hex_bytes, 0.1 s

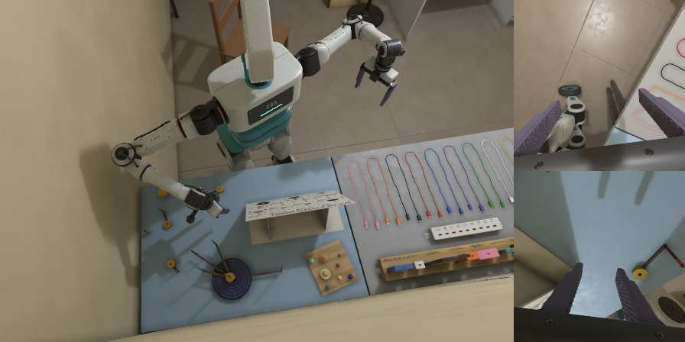R -219 1286 408, 22 96 20, -70 1 72, 55. L 442 1129 865, 0 100 0, 68 0 -74, 128. Base. Camera 1395, -5 91 41, 100 5 0

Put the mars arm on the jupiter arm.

77191F86F7D976777A929800800800800800800000800800800
